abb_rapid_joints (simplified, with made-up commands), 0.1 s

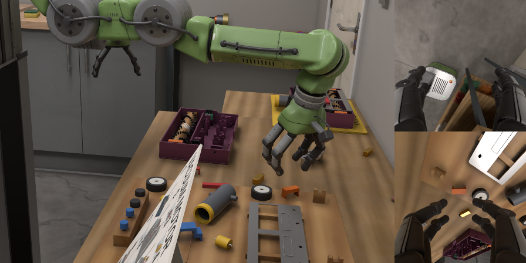R joints 7 43 38 8 151 121 -79, 633 -215 80, -13 23 -97, -86 -51 0, 46, tips 18 -31 147, 18 31 147, -18 31 147, -18 -31 147. L joints 89 -40 80 68 127 139 -118, 90 528 58, 0 0 -100, 92 39 0, 126, tips 18 74 147, 18 -74 147, -18 -74 147, -18 74 147. Torso joints 696. Base. Camera 518 -1261 524, -7 93 -35, 99 9 4
T_ROB_R: MoveAbsJ [7.3,42.6,38.3,7.7,150.5,121.1,-78.7], v10, fine, tool0;
T_ROB_R: g_MoveTo 46.5;
T_ROB_R: Set_thumb [18.3,-31.4,146.5];
T_ROB_R: Set_index [18.4,31.1,146.6];
T_ROB_R: Set_middle [-18.4,31.4,146.6];
T_ROB_R: Set_ring [-18.4,-31.1,146.9];
T_ROB_L: MoveAbsJ [88.6,-39.6,79.8,68.2,127.1,138.7,-118.4], v10, fine, tool0;
T_ROB_L: g_MoveTo 126.1;
T_ROB_L: Set_thumb [18.4,74.0,146.6];
T_ROB_L: Set_index [18.4,-74.1,146.5];
T_ROB_L: Set_middle [-18.4,-74.1,146.5];
T_ROB_L: Set_ring [-18.4,74.1,146.5];
Set_torso [695.6];
Set_base [0.0,0.0,0.0];

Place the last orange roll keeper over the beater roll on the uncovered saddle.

T_ROB_R: MoveAbsJ [7.3,42.8,36.7,8.5,151.2,119.8,-78.0], v80, fine, tool0;
T_ROB_R: g_MoveTo 46.7;
T_ROB_R: Set_thumb [18.3,-32.0,146.4];
T_ROB_R: Set_index [18.4,31.9,146.5];
T_ROB_R: Set_middle [-18.4,31.8,146.5];
T_ROB_R: Set_ring [-18.4,-32.0,146.8];
T_ROB_L: MoveAbsJ [88.5,-39.6,79.8,68.2,127.0,138.7,-118.3], v10, fine, tool0;
